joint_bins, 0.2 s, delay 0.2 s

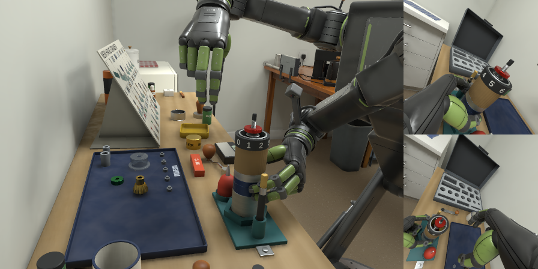R joints 104 28 -93 83 96 -59 8, 568 -39 233, 1 0 -100, 67 74 1, 68, tips 15 5 124, 24 88 125, 6 88 125, -10 40 66, -22 39 60. L joints 90 -1 -127 102 31 -109 -144, 520 25 73, 90 -22 -38, -24 -97 0, 47, tips 15 -16 124, 23 -77 125, 6 -78 125, -10 -42 56, -22 -42 51. Torso joints 367. Base. Camera 859 405 350, -49 -80 -35, -86 51 3

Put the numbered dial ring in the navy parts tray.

121 123 123 135 129 138 120 179 128 128 128 128 128 128 128 128 128 128 128 128 128 128 128 127 128 127 127 128 128 128 86 128 128 128 128 128 128 128 128 128 128 128 128 128 128 128 129 128 128 128
